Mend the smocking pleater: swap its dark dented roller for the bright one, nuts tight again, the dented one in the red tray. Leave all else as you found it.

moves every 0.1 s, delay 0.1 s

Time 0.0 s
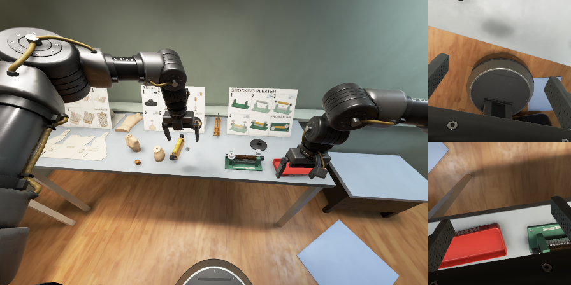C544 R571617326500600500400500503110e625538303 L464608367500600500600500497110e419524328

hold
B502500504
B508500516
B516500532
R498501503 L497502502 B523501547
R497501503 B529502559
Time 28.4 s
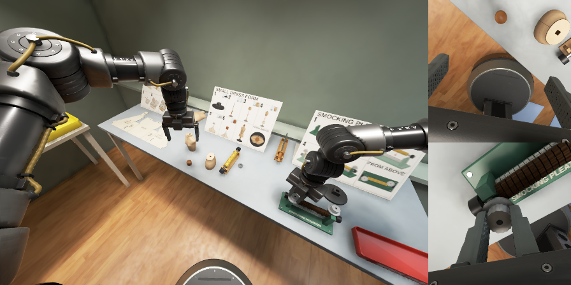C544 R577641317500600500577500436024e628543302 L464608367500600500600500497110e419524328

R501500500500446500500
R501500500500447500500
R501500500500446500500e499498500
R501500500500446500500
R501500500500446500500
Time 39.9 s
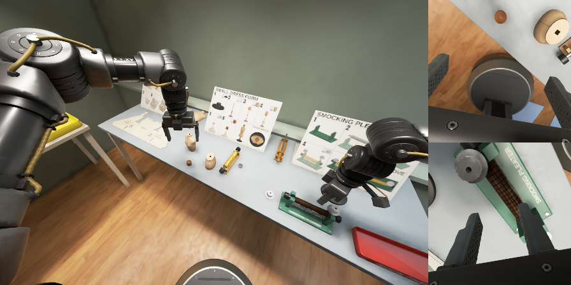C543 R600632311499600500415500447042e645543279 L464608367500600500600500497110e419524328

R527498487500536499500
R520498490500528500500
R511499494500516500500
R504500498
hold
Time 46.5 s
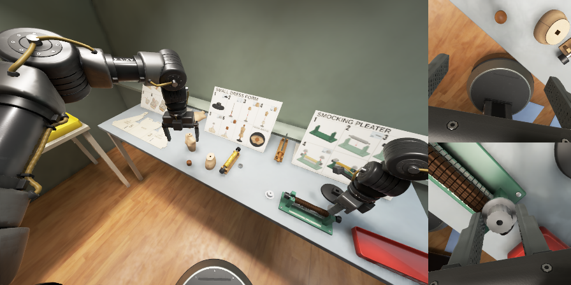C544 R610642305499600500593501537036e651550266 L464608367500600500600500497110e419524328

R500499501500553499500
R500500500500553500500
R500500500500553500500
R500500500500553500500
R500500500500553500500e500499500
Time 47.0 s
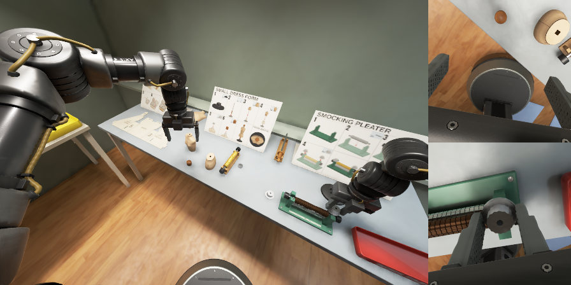C544 R610642305500600500576500435036e650550267 L464608367500600500600500497110e419524328

R500500500500553500500
R500499500500554500500
R500499499500553500500e499499501
R500500499500553500500
R500500500500553500500
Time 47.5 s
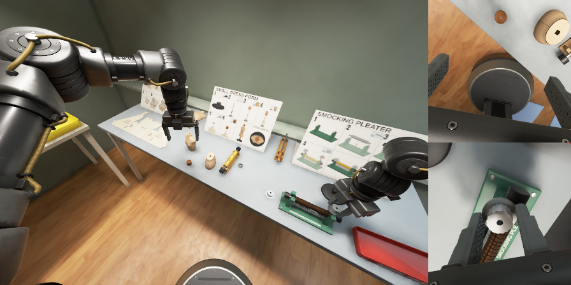C544 R610641305500600500498500400036e651550266 L464607367500600500600500497110e419524328

R500500500500553500500
R500500500500554500500e498497503
R499500500500554500500
R499500500500553500500
R500500499500552500500
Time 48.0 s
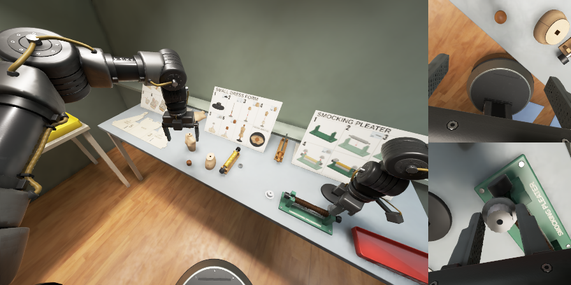C544 R610642305501600500416501446036e650549267 L464608367500600500600500497110e419524328

R500500500500553500500
R500500500500553500500e500500500
R500500500500541500500
R500499500500521501500
hold
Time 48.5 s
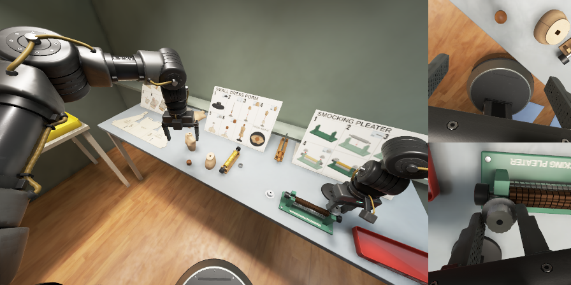C544 R610641305500600500404501528036e650550267 L464607367500600500600500497110e419524328

R500500499500500500500
R499500500500499500464
hold
hold
hold
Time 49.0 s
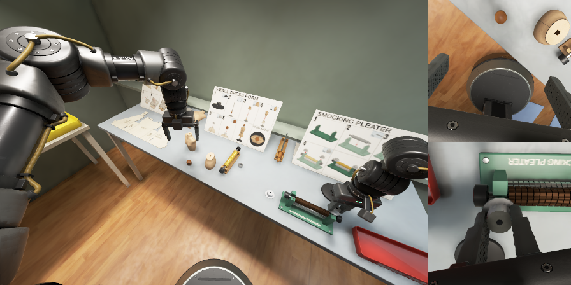C544 R610641305500600499404500529024e650550267 L464607367500600500600500497110e419524328

hold
hold
R500500500500488500500
R500500500500465500500
R500500500500449500500e499497502
R500500500500444500500
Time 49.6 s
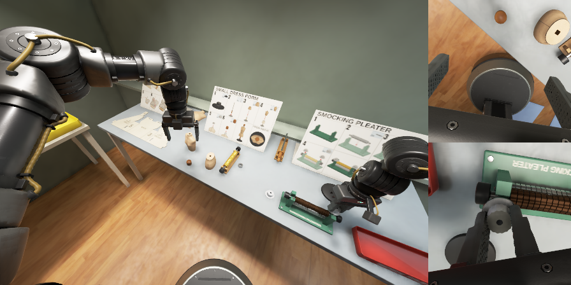C544 R610641305500600499400500507024e651550267 L464607367500600500600500497110e419524328

R500500500500443500500
R500500500500443500500
R500500500500443500500e500499500
R500500500500444500500
R500500500500443500500
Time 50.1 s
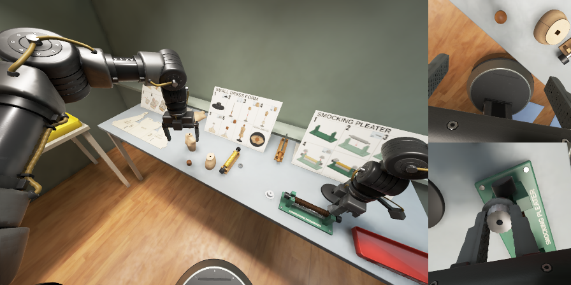C544 R610642305500600500444500417024e650550267 L464608367500600500600500497110e419524328

R500500500500443500500e501498499
R500500500500443500500
R500500500500443500500
R500500500500443500500
R500500500500443500500e500497500
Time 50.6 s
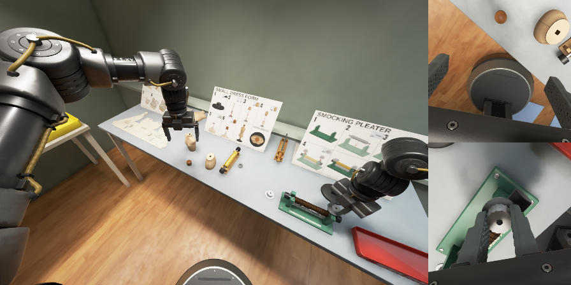C543 R610642305500600500543500410024e650550267 L464608367500600500600500497110e419524328

R500500500500444500500
R500500500500443500500
R500500500500443500500
R500500500500443500500
R500500500500443500500e500497500
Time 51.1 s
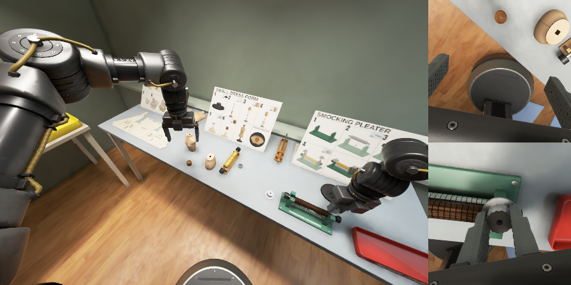C544 R610642305500600500600500492024e651550266 L464608367500600500600500497110e419524328

R500500500500443500500
R500500500500443500500
R500500500500444500500
R500500500500444500500
R500500500500443500500e499498501
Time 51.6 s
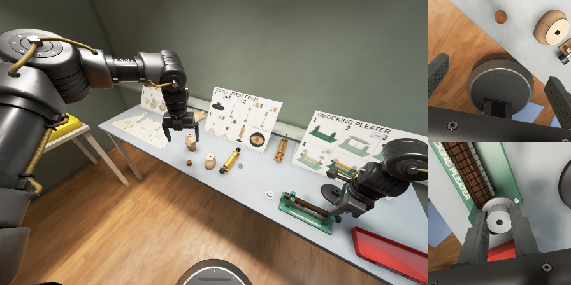C544 R610642305500600500557500582024e651550266 L464608367500600500600500497110e419524328

R500500500500443500500
R500500500500443500500
R500500500500456500500
R500500500500478500500
hold
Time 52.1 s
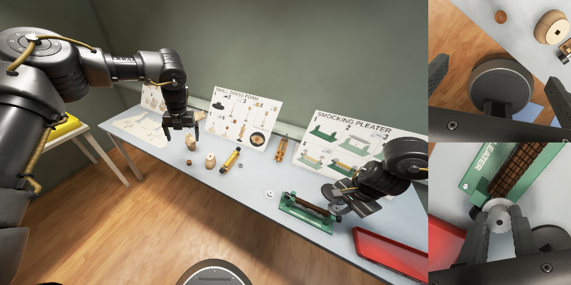C544 R610642305499600500463500593024e651549266 L464607367500600500600500497110e419524328

hold
R500500500500500500512
hold
hold
hold
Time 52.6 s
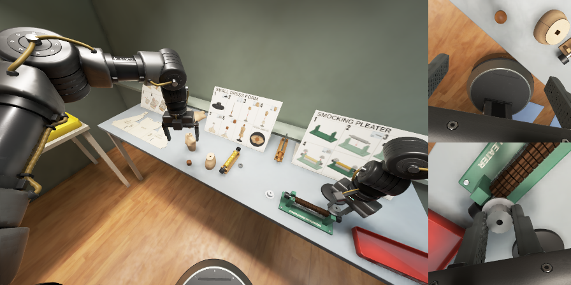C544 R610642305499600500458500591036e651549266 L464607367500600500600500497110e419524328

R499499500500503500500
R499499500500522500500e499495502
R500500500500542500500
R500500500500551500500
R500500499500553500500
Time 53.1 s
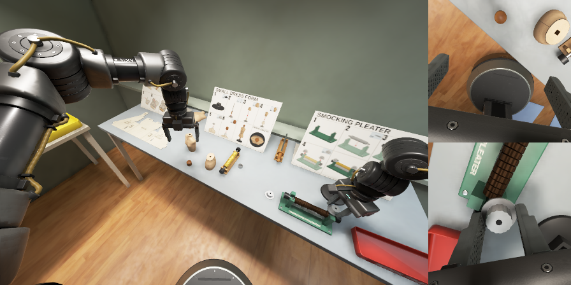C543 R610642305499600500498500600036e650549267 L464608367500600500600500497110e419524328

R500500500500553500500
R500500500500554500500
R500500500500553500500e500497500
R500500500500553500500
R500499500500553500500
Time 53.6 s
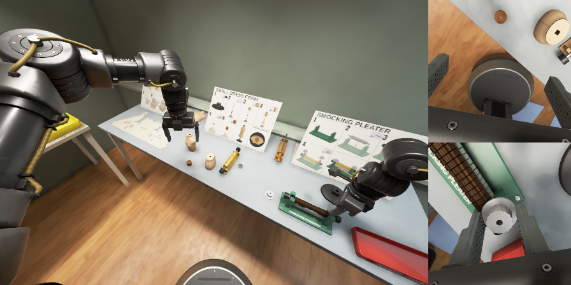C544 R610642305499600500582500558036e651550266 L464608367500600500600500497110e419524328

R500500500500554500500
R500500500500553500500
R500500500500553500500e499499501
R500500500500553500500
R499499500500553500500
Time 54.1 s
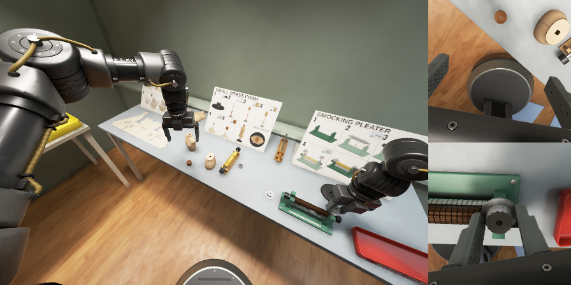C544 R610642305500600501593501463036e651550266 L464608367500600500600500497110e419524328

R500499499500552500500
R500500499500553500500e499499501
R500500500500553500500
R500500500499553500500
R500500500499553500500
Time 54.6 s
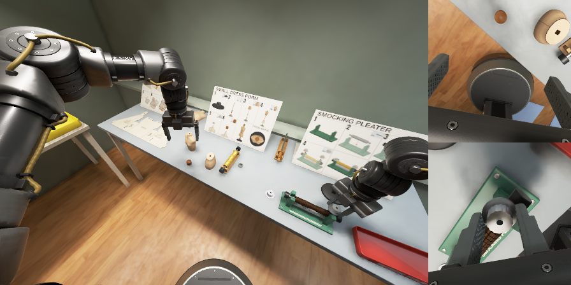C544 R610641305500600501522501402036e651549266 L464607367500600500600500497110e419524328

R500500500500553500500e498499503
R500500500500553500500
R500500500500553500500
R500500499500553500500e499498501
R499499500500553500500
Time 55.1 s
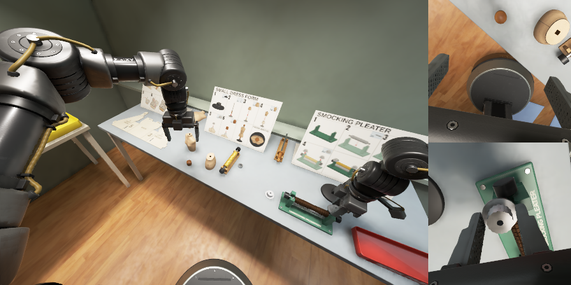C544 R610642305500600500431500428036e650550267 L464608367500600500600500497110e419524328

R499499500500553500500
R500500499500554500500
R500500500500553500500
R500500500500550500500
R500500500500531500500
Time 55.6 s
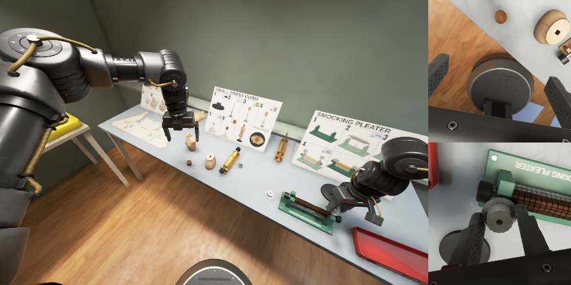C544 R610642305500600499401500516036e650551267 L464608367500600500600500497110e419524328

R500500500500512500500e500497500
hold
R499499500500500500464
hold
R500500500
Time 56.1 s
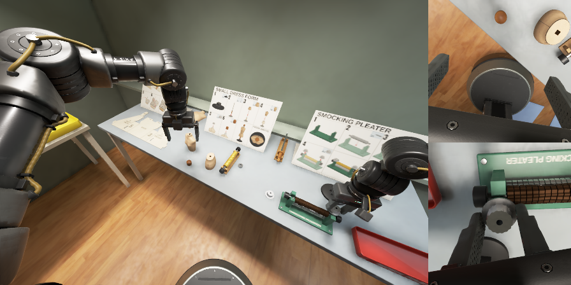C544 R610642305500600499406500535036e650550267 L464607367500600500600500497110e419524328

hold
hold
hold
R500500500500496500500
R500500500500477500500
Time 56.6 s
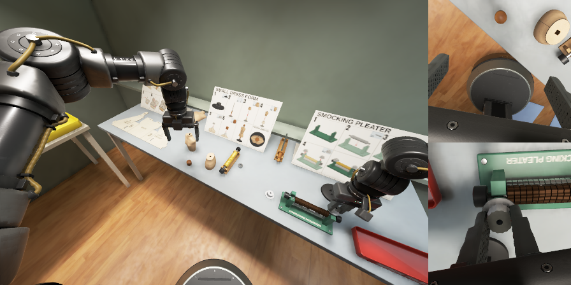C544 R610642305500600499406500534024e650550267 L464607367500600500600500497110e419524328

R500500500500456500500
R500500500500445500500
R500500500500443500500e500499500
R500500500500443500500
R500500500500443500500
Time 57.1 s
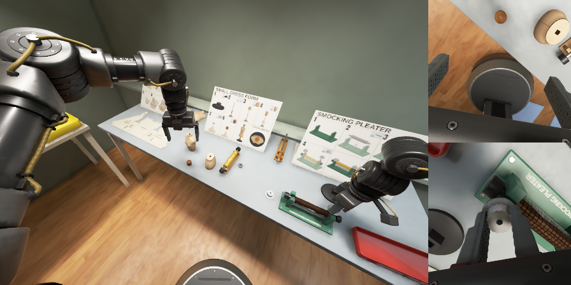C543 R610641305501600500412500452024e650550267 L464607367500600500600500497110e419524328

R500500500500444500500e500498500
R500500500500443500500
R500500500500444500500
R500500500500443500500
R500500500500443500500e500499499
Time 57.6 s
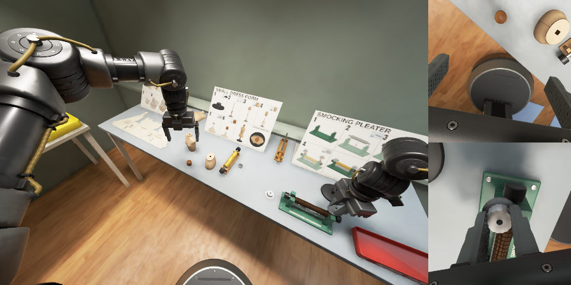C544 R610642305500600500497500400024e651550267 L464608367500600500600500497110e419524328

R500500500500443500500
R500500500500443500500
R500500500500443500500e500498500
R500500500500443500500
R500500500500443500500
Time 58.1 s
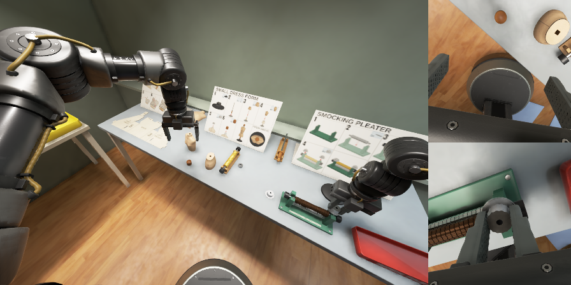C543 R610641305500600501585500447024e651550266 L464607367500600500600500497110e419524328

R500500500500443500500
R500500500500443500500e500499500
R500500500500443500500
R500500500500443500500
R500500500500444500500e499499501
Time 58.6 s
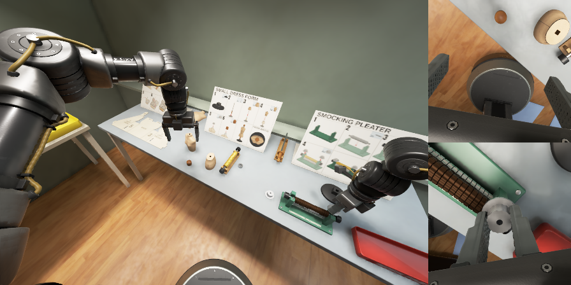C543 R610642305499600500588500547024e651550266 L464608367500600500600500497110e419524328

R500500500500443500500
R500500500500443500500e499496502
R500500500500443500500
R500500500500443500500
R500500500500447500500
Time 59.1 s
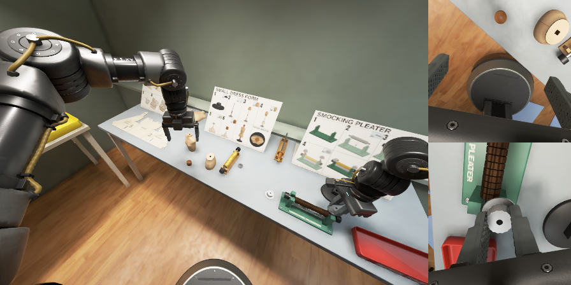C543 R610642305500600500503500600024e650549267 L464608367500600500600500497110e419524328

R500500500500466500500
hold
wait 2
R500500500500500500512
hold
hold
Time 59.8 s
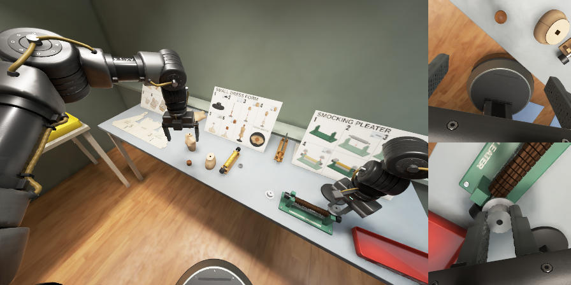C544 R610641305500600499464500593024e650549267 L464608367500600500600500497110e419524328

hold
hold
hold
R500500500500512500500
R500500500500532500500
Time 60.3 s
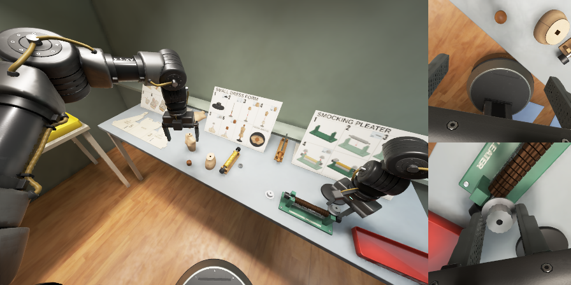C544 R610642305500600499465500594036e650549267 L464608367500600500600500497110e419524328

R500500500500547500500e500497500
R499500499500553500500
R499500500500554500500
R500500500500553500500
R500499500500553500500
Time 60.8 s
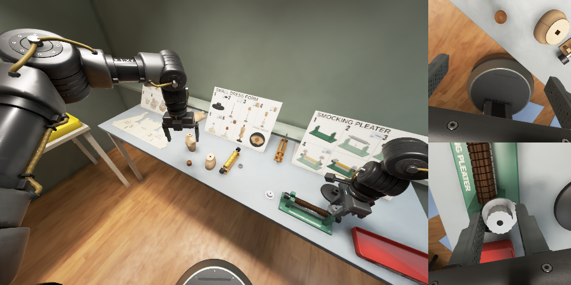C544 R610642305499600500550501587036e651550267 L464608367500600500600500497110e419524328

R500500500500553500500e500500499
R500500500500554500500
R500499500500553500500
R500500499500553500500e499497501
R500500500500553499500
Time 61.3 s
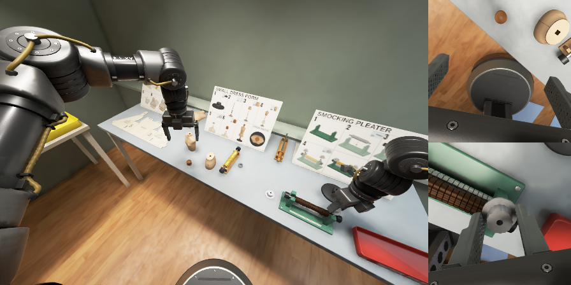C544 R610641305499600500600501506036e651549266 L464607367500600500600500497110e419524328

R500500500500552499500
R499500500500553500500
R500500500500553500500
R500500500500553500500
R500500499500554500500e500499500
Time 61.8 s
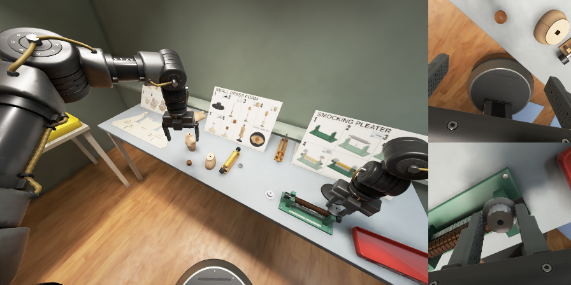C544 R610642305500600500553500415036e650550267 L464608367500600500600500497110e419524328

R500499500500554500500
R500499500500553500500
R500500500500553500500e499498502
R500500500500553500500
R500500500500552500500
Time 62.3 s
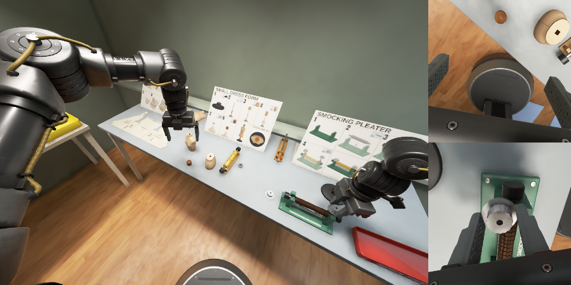C544 R610642305500600500468500405036e650550267 L464608367500600500600500497110e419524328

R500500499500554500500
R500500500500554500500
R500500500500553500500e499499501
R500500500500553500500
R499499500500554500500
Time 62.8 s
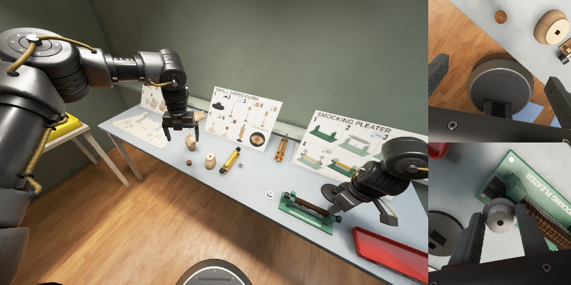C544 R610641305501600500401501483036e650549267 L464607367500600500600500497110e419524328

R499500499500553500500
R500500499500541500500e500498500
R500500500500520500500
hold
hold
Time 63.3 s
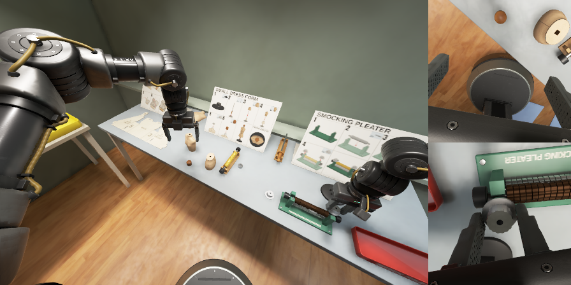C543 R610642305500600499408501540036e650550267 L464608367500600500600500497110e419524328

R500499500500500500464
hold
hold
hold
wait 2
R500500500500488500500
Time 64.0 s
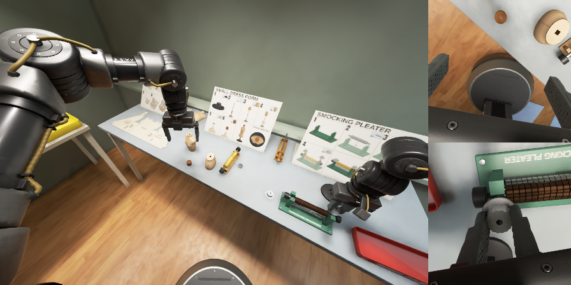C544 R610642305500600499408501540024e650550267 L464608367500600500600500497110e419524328

R500500500500467500500
R500500500500452500500
R500500500500447500500
R500500500500446500500e500497500
R500500500500447500500
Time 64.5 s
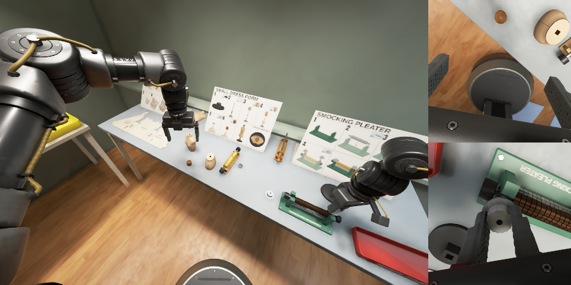C544 R610642305501600500402501480024e650551267 L464608367500600500600500497110e419524328

R500500500500446500500
R500500500500446500500
R500500500500446500500
R500500500500446500500e500496500
R500500500500447500500
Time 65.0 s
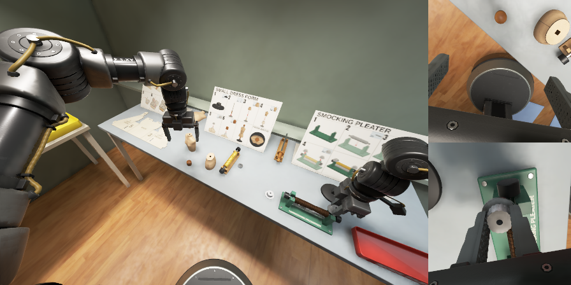C544 R610642305501600500463501407024e651550267 L464608367500600500600500497110e419524328

R500500500500446500500
R500500500500446500500
R500500500500447500500
R500500500500447500500
R500500500500446500500e499496501
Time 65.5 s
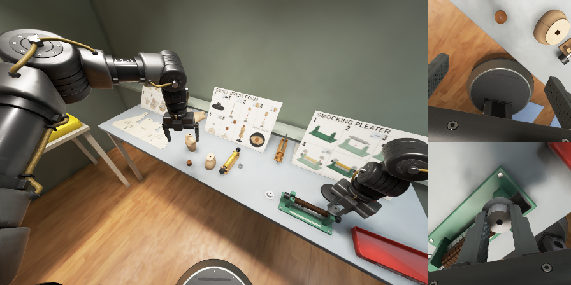C544 R610642305500600501557501418024e651551266 L464608367500600500600500497110e419525328

R500500500500446500500
R500500500500446500500
R500500500500446500500
R500500500500446500500
R500500500500446500500
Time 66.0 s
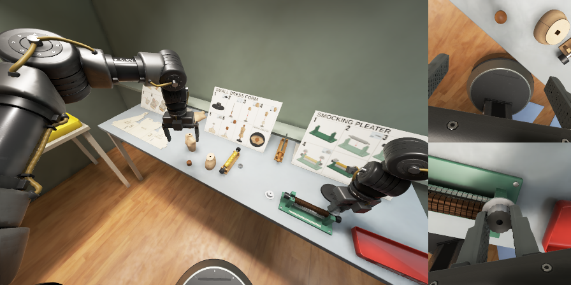C544 R610642305499600500600501503024e651550266 L464608367500600500600500497110e419524328

R500500500500447500500e499499501
R500500500500446500500
R500500500500446500500
R500500500500446500500e500497501
R500500500500447500500
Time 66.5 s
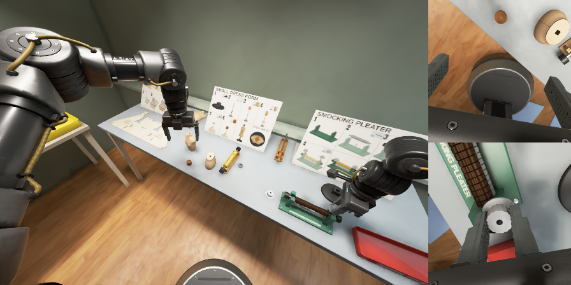C544 R610641305499600500552501585024e651549266 L464607367500600500600500497110e419524328

R500500500500446500500
R500500500500446500500
R500500500500458500500e500497501
R500500500500479500500
hold
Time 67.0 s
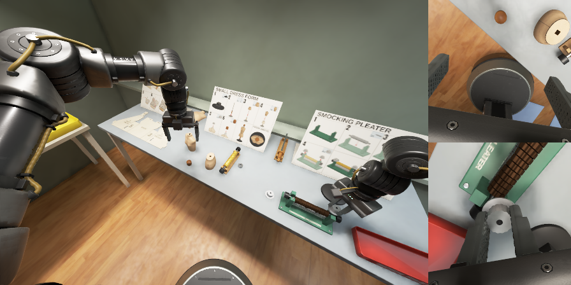C544 R610641305500600499464501593024e650549267 L464608367500600500600500497110e419524328

hold
hold
R500500500500500500512
hold
hold
